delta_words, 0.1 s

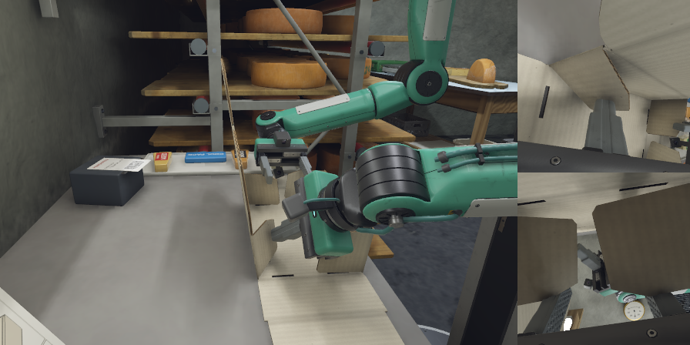R 65 256 644, 15 23 -96, 99 4 16, 73. L 38 283 469, -54 65 54, -10 -69 72, 0. Base. Camera 337, 0 36 93, 100 -1 0

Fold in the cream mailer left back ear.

R down 9 away 2 tipright 1 open 1 L left 7 down 1 away 2 tipaway 0
